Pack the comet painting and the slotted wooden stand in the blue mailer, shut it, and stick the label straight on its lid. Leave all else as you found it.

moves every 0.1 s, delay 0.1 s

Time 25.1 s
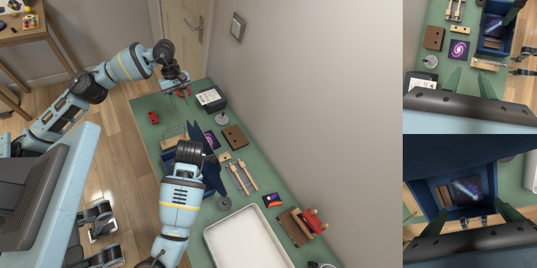C558 R498673308501600502552501415108e479639233 L489652376528590467410513459039e404633378

R510478467506471496460 L500500499
R512481465506470497460
R512482464507470497460
R512483466507470497472
R514484469506469496476e500502471
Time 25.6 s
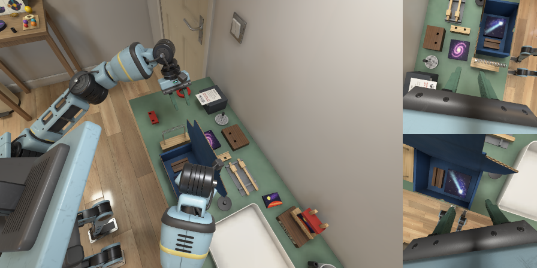C558 R504661289501599516589506455055e482640213 L489652376528590467410513459039e404633378

R519486478506470496500e499501482
R523488487507470495500e500501493
R528493497507470493500
R533495506507471491500
R534497513507473491500
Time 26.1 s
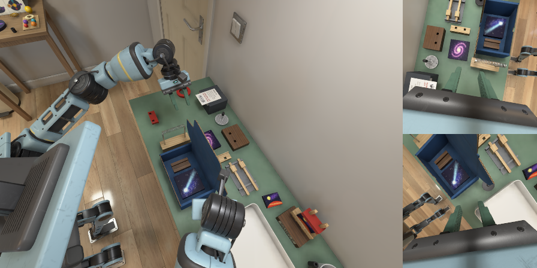C558 R517654282498596528599499511038e483641211 L489652375528590467410513459039e404633378

R534499517507474492500
R527500515505480493500
R515501509503489495500
R507500504501495497500
hold
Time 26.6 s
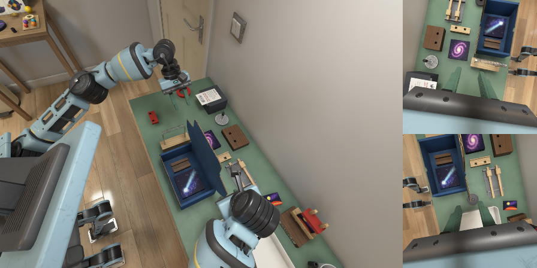C558 R530654288496593536589487544038e481640224 L489652376528590467410513459039e404633378

hold
hold
R497509510499501504495 L505503487499498501500
R494519519497502508480 L510506474499497502492
R494525518496501509500 L511511472498498503500
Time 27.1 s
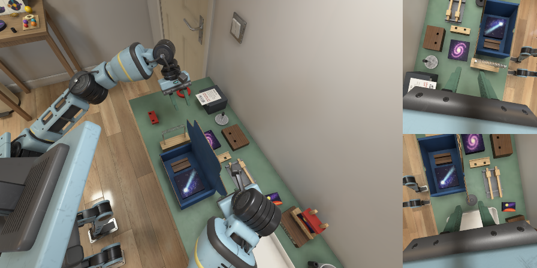C558 R529658293491594534589492544019e481641229 L491653370528590466410512457037e405634377

R495523511497500507500 L509514477498499504480
R497515506498500504500 L507518483497499506500
L505520488497499506500
L503513494498500504500
hold
